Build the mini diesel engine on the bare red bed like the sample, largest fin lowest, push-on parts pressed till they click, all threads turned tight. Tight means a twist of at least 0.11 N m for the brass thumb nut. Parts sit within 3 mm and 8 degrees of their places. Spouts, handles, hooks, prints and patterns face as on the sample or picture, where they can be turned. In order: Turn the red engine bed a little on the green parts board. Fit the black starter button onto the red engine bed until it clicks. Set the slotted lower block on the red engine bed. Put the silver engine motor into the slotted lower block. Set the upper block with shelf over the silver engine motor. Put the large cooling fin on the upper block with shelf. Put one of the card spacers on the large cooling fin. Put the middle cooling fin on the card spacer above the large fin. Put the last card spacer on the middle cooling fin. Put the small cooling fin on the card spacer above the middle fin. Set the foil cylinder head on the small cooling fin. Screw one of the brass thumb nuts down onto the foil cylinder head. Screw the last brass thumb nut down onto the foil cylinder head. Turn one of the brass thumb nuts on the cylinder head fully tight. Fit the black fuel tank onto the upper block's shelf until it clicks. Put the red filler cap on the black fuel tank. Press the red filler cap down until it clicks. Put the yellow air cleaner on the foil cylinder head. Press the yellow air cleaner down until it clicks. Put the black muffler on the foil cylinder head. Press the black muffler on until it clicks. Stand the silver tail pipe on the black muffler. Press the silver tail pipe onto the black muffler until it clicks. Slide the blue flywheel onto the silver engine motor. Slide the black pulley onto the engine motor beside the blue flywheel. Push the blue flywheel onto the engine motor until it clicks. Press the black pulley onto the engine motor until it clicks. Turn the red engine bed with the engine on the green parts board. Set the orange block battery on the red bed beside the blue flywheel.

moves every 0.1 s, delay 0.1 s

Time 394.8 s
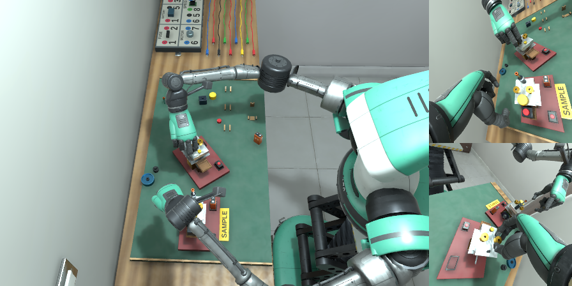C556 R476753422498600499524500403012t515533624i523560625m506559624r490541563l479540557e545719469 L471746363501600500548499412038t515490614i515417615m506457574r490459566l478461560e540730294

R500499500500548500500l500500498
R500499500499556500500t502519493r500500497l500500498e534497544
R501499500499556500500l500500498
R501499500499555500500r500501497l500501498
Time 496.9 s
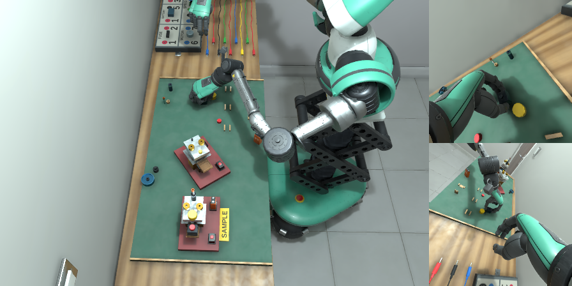C556 R487741550498600500475499403019t515530624i524564625m506564625r490540566l478539559e562714610 L485783496500600508600499510027t515476625i524433626m506434626r490460566l479461560e547746417

Lt502477493i499510497m500510496r500500497l500500497
Lt503471489i498514495m500514493r500500497
Lt502473490m499514494r500500497l501500497
Lt502472490i498516495m499515494r500500497
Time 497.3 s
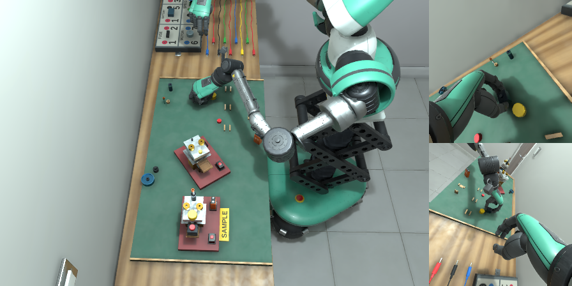C556 R487741550498600500475499403019t515530624i524564625m506564625r490540566l478539559e562714610 L485783496500600508600499510024t516473624i523434625m507434625r490460563l479461557e547746417

Lr500500497l501499498
Lr500500497l500500498
L500499500
L500494500r500499497l500500498
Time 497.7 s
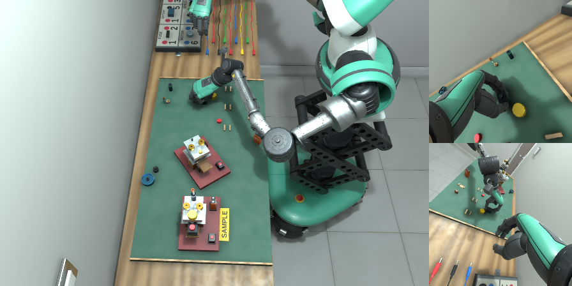C556 R487741550498600500475499403019t515530624i524564625m506564625r490540566l478539559e562714610 L485783496500600508600499510024t515473624i524434625m507434625r491460560l479461554e547746417

L501488500
L501479496e497489496
L501473489500499500500r499499498l500499499
L502468474500497500500
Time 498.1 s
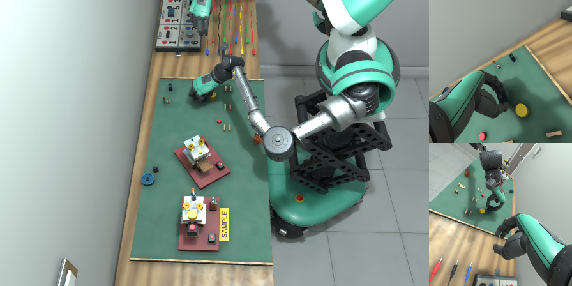C556 R487741550499600499475499403019t515530624i524564625m506564625r490540566l478539559e562714610 L485775494500600508599500510024t515473624i524434625m507434625r490459557l479460552e546743416

L503465462500495500500
L503466451500492500500r500498499l500499499
L504468447500490499500
L504471444500490499500e519484469
